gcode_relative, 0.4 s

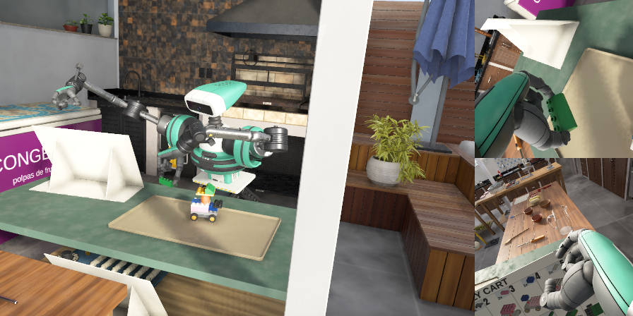R 580 -421 339, 20 80 -57, 97 -25 -1, 22, tips 16 21 106, 17 73 107, 6 44 74, -10 40 66, -22 39 59. L 588 149 146, 26 -4 -97, 13 99 0, 39, tips 15 -10 124, 16 -82 125, 6 -44 63, -10 -42 56, -22 -41 51. Base. Camera 1533 996 568, -83 -49 -25, -53 85 7

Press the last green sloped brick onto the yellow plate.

T1 G91 G1 X0.0 Y0.0 Z0.0 A0.0 B0.0 C0.0 S22.8
T2 G91 G1 X-12.1 Y15.3 Z3.2 A0.3 B0.0 C21.7 S23.6
